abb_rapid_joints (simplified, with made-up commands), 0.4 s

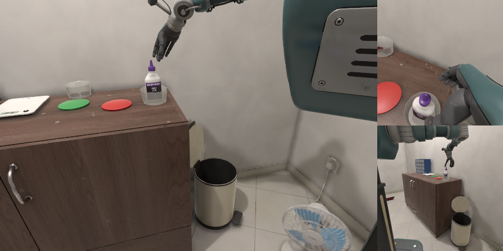R joints 111 69 -121 89 -115 45 -94, 641 -411 991, 27 29 -92, 72 -69 0, 80, tips 15 -1 124, 21 94 125, 4 94 125, -12 95 122, -28 96 107. Torso joints 691. Camera 84 288 1119, 46 -77 -45, -86 -50 -2
MoveAbsJ [110.5,68.5,-121.4,89.0,-114.5,45.3,-94.2], v10, fine, tool0;
g_MoveTo 79.8;
Set_thumb [15.0,-0.6,124.1];
Set_index [21.0,94.5,125.4];
Set_middle [4.0,93.9,125.4];
Set_ring [-12.5,95.2,121.7];
Set_little [-28.1,95.7,106.6];
Set_torso [691.0];

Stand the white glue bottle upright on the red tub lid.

MoveAbsJ [108.6,67.7,-121.5,88.7,-116.3,43.9,-92.0], v40, fine, tool0;
g_MoveTo 74.3;
Set_thumb [15.0,4.4,124.1];
Set_index [21.0,91.5,125.4];
Set_middle [4.0,90.9,125.4];
Set_ring [-12.5,92.2,121.7];
Set_little [-27.1,84.7,109.6];
